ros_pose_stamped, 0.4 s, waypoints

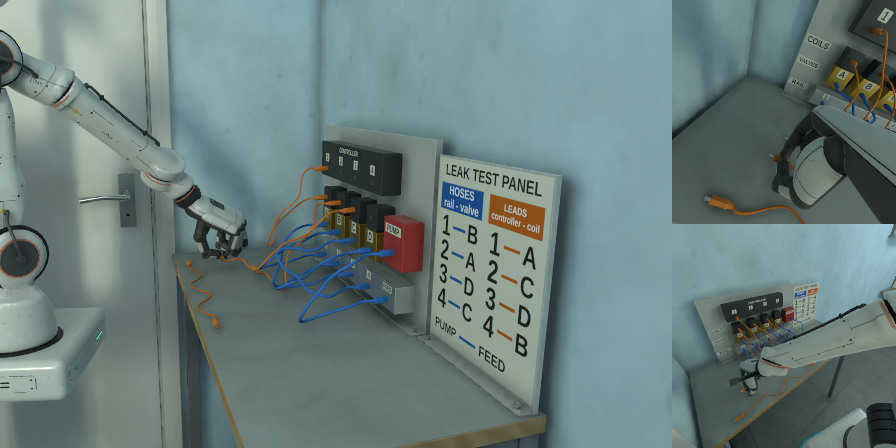R 441 326 30, -2 24 -97, 99 13 1, 0, tips 25 53 154, 26 76 157, 9 64 89, -14 60 80, -31 59 72. Base. Camera 545 -1131 436, 12 97 -21, 99 -12 2
pose: {position: {x: 0.4409, y: 0.3265, z: 0.0297}, orientation: {x: -0.654, y: -0.747, z: -0.082, w: 0.087}}
gripper: {position: 0.0000}
thumb: {thumb_x: 0.0250, thumb_y: 0.0528, thumb_z: 0.1543}
index: {index_x: 0.0263, index_y: 0.0758, index_z: 0.1568}
middle: {middle_x: 0.0094, middle_y: 0.0640, middle_z: 0.0891}
ring: {ring_x: -0.0141, ring_y: 0.0604, ring_z: 0.0799}
little: {little_x: -0.0311, little_y: 0.0589, little_z: 0.0722}
base: {forward: 0.0000, left: 0.0000, turn_left: 0.000}

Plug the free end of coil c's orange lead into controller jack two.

pose: {position: {x: 0.4321, y: 0.3075, z: 0.1121}, orientation: {x: -0.736, y: -0.665, z: -0.095, w: 0.083}}
thumb: {thumb_x: 0.0288, thumb_y: 0.0795, thumb_z: 0.1381}
index: {index_x: 0.0323, index_y: 0.0501, index_z: 0.1385}
middle: {middle_x: 0.0094, middle_y: 0.0641, middle_z: 0.0891}
ring: {ring_x: -0.0143, ring_y: 0.0599, ring_z: 0.0801}
little: {little_x: -0.0302, little_y: 0.0584, little_z: 0.0726}
base: {forward: -0.0001, left: 0.0000, turn_left: 0.000}
